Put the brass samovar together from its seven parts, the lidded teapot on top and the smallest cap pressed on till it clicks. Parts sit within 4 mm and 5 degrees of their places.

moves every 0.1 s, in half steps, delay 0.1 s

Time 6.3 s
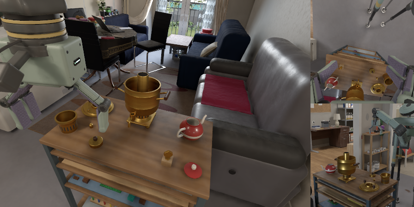C535 R459557304500600500400500510120e386539336

hold
B502498500
B508492500
B516484500
B524477500
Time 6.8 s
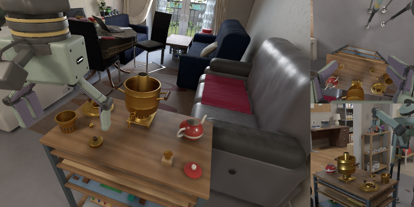C535 R462557307500600500400500510120e389539339

B530470500
B536464500
B539461500
B540460500
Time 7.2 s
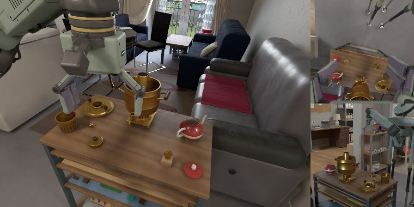C535 R477557320500600500400500510120e404539351

B540460500
B539461500
B536465500
B532470500
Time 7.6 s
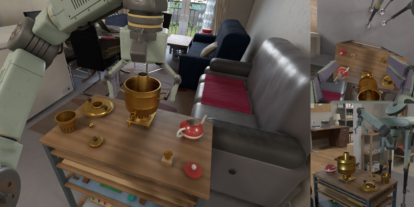C535 R495557334500600500400500510120e422539366

B525475500
B517483500
B509491500
hold
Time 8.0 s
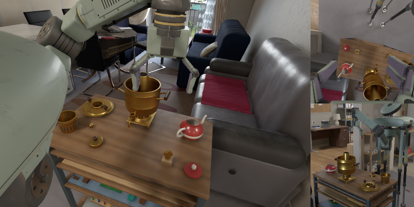C535 R504557342500600500400500510120e431539373

hold
hold
hold
hold
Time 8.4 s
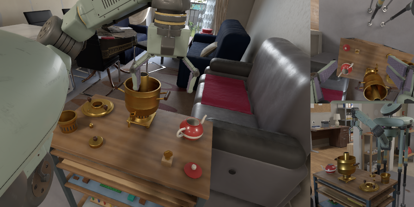C535 R503557341500600500400500510120e430539373

hold
R500498500
R500490500e500490500
R500474500e500474500
R500458500e500458500
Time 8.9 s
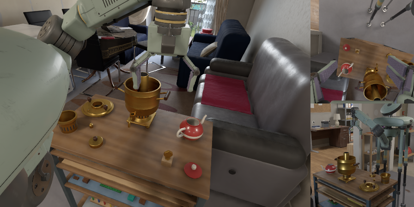C535 R503555341500600500400500510120e431537373

R500448500e502452499
R500450500e502452499
R500460500e498458501
R500478500e497472503
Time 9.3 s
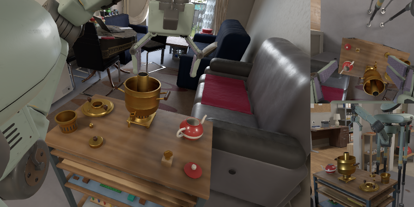C535 R503545341500600500400500510120e431527373

R500492500
hold
hold
hold
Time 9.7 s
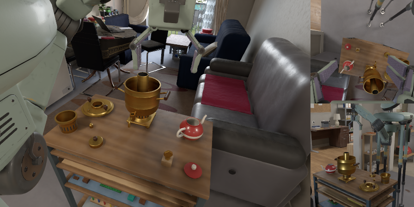C535 R503544341500600500400500509120e430526373

hold
R504524505500498500460
R511552509500496500460
R516582516500496500460
R518598519500496500460
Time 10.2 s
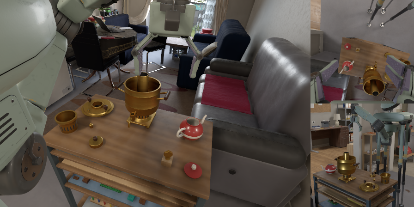C535 R504551343500600500400500508109e430530376

R518608519500494500460
R518608519500492500460
R518610519500494500465
R519610520499494498500
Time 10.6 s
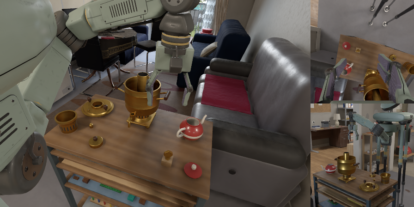C535 R508573347499600500400499503074e429541381

R521610519500494497500
R518608519502494499500
R517606517500494500500
R518606519500494500500
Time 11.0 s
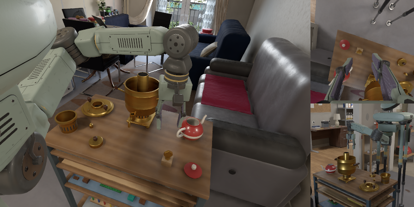C535 R512596350500600500400500499052e430551384

R518608519500494500500
R518600516502494499500
R515578511500494497500
R509554508
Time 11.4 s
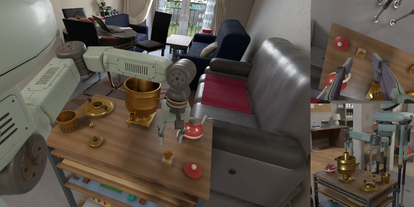C535 R516618354499600500400499495052e432561386

R502528506
hold
hold
hold
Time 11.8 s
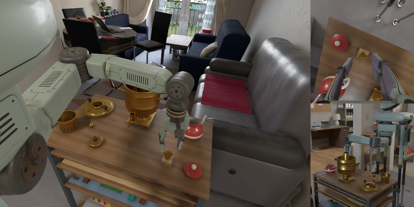C535 R517623355500600500400500494052e432563386

hold
R497518497500504500500
R496536495500508500500
R497550497
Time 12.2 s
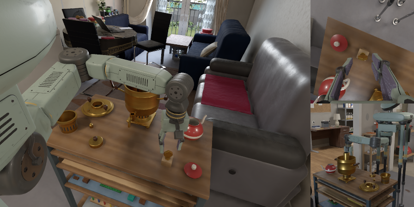C535 R516628354500600500400500497052e432564387

R500552500
R500548500
R502534499
R500518500
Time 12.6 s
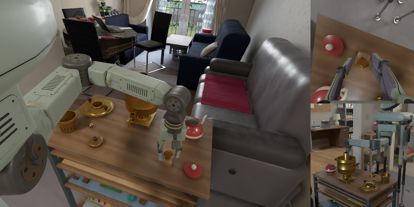C535 R516636354500600500400500497052e432569387

R500506500
hold
R500500500500500500470
hold
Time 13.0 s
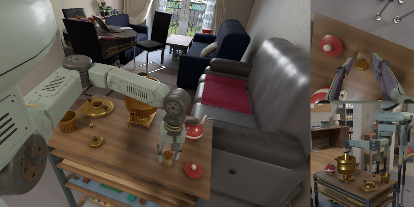C535 R516637354500600500400500497052e432569387

hold
hold
hold
hold
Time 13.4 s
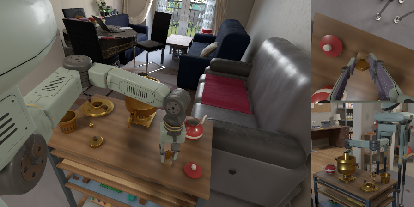C535 R516637354500600500400500497034e432569387

hold
hold
R500480500
R500460500
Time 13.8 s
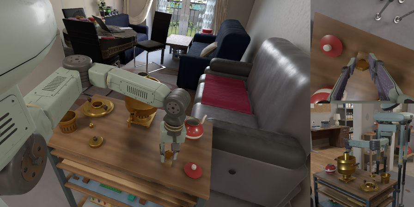C535 R516636354500600500400500497034e432569387

R495448504501502502500
R487442513500506500500
R469438531500510500500
R449436551500514500500
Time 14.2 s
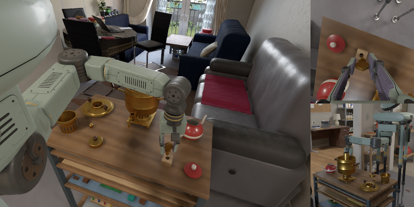C535 R513624357500600500400500501034e427563387

R436440561500516500500
R428444570498518501500
R427450571500518503500
R427454571501516502500
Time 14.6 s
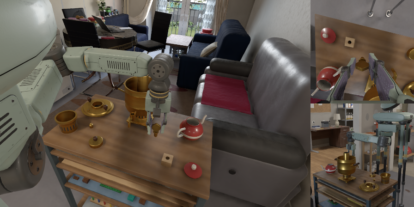C535 R499612371500600499401500513034e410559384

R425456576501516502500
R425462576501518502500
R427474571500518500500e436476470
R436484564500514500500e442474471
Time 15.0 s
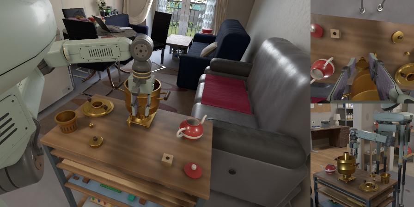C535 R484604387500600500403500526034e395557379

R455500543501510502500
R475514523
R492514509
hold
